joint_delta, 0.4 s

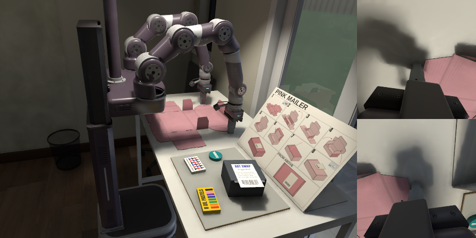R joints -1 48 21 92 -1 20 2, 461 -182 832, 0 -1 -100, 1 -100 1, 0. L joints -1 45 28 88 0 20 2, 460 182 832, 0 0 -100, 2 -100 0, 0. Torso joints 745. Base. Camera -121 -1101 1433, 28 84 -46, 95 -30 4

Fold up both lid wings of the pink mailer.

R493499501501501500506501 L486501501499497500515500 B500500500
